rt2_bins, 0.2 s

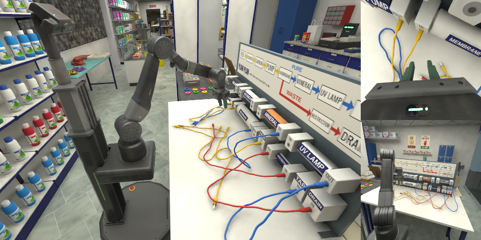R 631 227 125, 26 15 -95, 51 -86 1, 33. Base. Camera 305 -789 635, 4 86 -51, 100 -7 -5

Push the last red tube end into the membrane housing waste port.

0 112 115 128 125 134 175 178 128 128 128
